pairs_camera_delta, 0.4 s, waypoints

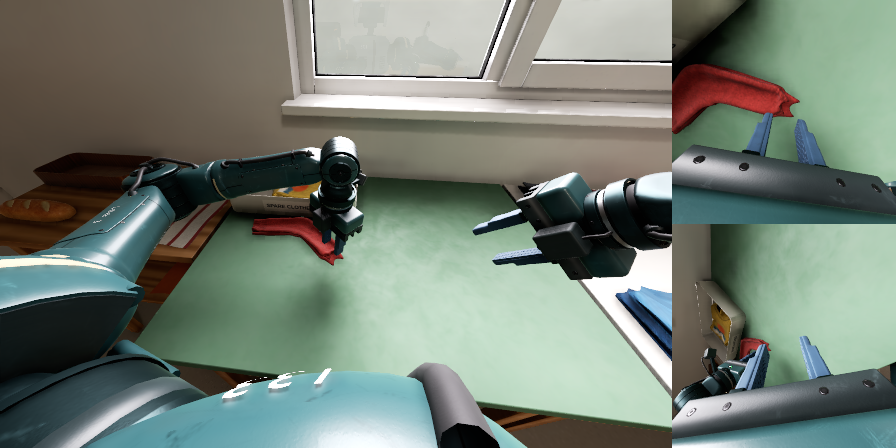R 243 30 346, -32 27 91, 54 84 -7, 44. L -8 45 511, -7 70 71, 65 57 -50, 32. Base. Head 22 42. Camera 435, 0 -74 -67

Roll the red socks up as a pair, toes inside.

R: position x=+0 y=+0 z=+0 rotation rx=-0.1 ry=+0.1 rz=+0.0 | L: position x=+0 y=+8 z=+12 rotation rx=+0.3 ry=+0.0 rz=+0.1 grip=+3 | base forward=+0 left=+0 turn_left=+0.0 | head pan=-0.1 tilt=+0.0
